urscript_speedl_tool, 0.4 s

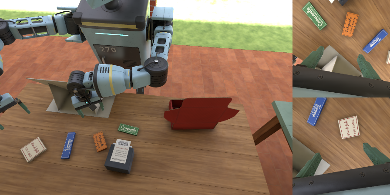R -634 656 385, 12 99 -12, -69 0 -72, 110. L -268 652 424, 0 100 1, -91 0 -42, 88. Base. Camera 867, 0 79 62, 100 0 0

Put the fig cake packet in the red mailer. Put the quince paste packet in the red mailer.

speedl(in_tool([0.027, 0.059, 0.151, 0.00, 0.00, 0.00]), a=5) # right
rq_move(0) # right
speedl(in_tool([0.068, 0.037, 0.141, -0.01, 0.00, 0.00]), a=5) # left
rq_move(51) # left
set_base([0.000, 0.000, 0.000])
